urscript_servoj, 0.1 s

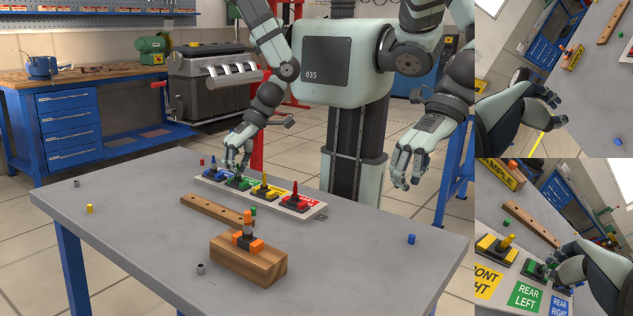R joints 125 -12 46 126 62 19 58, 408 -58 61, 2 0 -100, 96 -29 2, 6, tips 12 31 104, 20 50 105, 5 49 105, -8 36 47. L joints 146 8 -44 124 -46 2 -43, 432 349 152, -1 0 -100, -97 26 1, 22, tips 12 -22 105, 20 -56 105, 5 -56 105, -9 -34 55. Torso joints 767. Base. Camera 1074 538 411, -70 -63 -34, -67 74 0
servoj([2.1834, -0.2155, 0.8061, 2.2078, 1.0798, 0.3337, 1.0041]) # right
rq_move(236) # right
set_thumb([0.012, 0.031, 0.104]) # right
set_index([0.020, 0.050, 0.105]) # right
set_middle([0.005, 0.049, 0.105]) # right
set_ring([-0.008, 0.036, 0.047]) # right
servoj([2.5533, 0.1481, -0.7675, 2.1670, -0.8026, 0.0288, -0.7578]) # left
rq_move(186) # left
set_thumb([0.012, -0.022, 0.105]) # left
set_index([0.020, -0.056, 0.105]) # left
set_middle([0.005, -0.056, 0.105]) # left
set_ring([-0.009, -0.034, 0.055]) # left
set_torso([0.767])
set_base([0.000, 0.000, 0.0000])

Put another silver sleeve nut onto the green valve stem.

servoj([2.1416, -0.2838, 0.8512, 2.0683, 1.1973, 0.0799, 1.2650]) # right
rq_move(255) # right
set_thumb([0.013, 0.040, 0.101]) # right
set_index([0.019, 0.045, 0.103]) # right
set_middle([0.005, 0.046, 0.103]) # right
servoj([2.5514, 0.1493, -0.7667, 2.1651, -0.8024, 0.0295, -0.7576]) # left
rq_move(187) # left
set_thumb([0.013, -0.022, 0.105]) # left
set_middle([0.005, -0.055, 0.105]) # left
